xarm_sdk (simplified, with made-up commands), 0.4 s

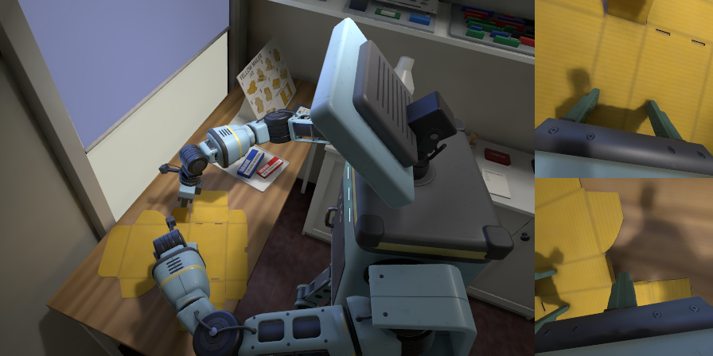R 557 -166 50, 19 17 -97, 19 -97 -13, 0. L 513 2 17, 7 -37 -93, -98 -20 0, 80. Base. Camera 256 494 987, 3 -67 -74, -99 -14 8
right.set_servo_cartesian([557.2, -165.9, 49.8, -172.3, -12.5, 9.1])
right.set_gripper_position(0)
left.set_servo_cartesian([513.5, 2.2, 17.4, 180.0, -21.9, -78.7])
left.set_gripper_position(617)
base.move(0.0, 0.0, 0.0)

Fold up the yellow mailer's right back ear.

right.set_servo_cartesian([549.9, -121.0, 49.9, -173.4, -12.4, 9.5])
right.set_gripper_position(2)
left.set_servo_cartesian([513.5, 1.8, 6.7, 179.7, -21.9, -78.5])
left.set_gripper_position(618)
base.move(0.0, 0.2, 0.0)
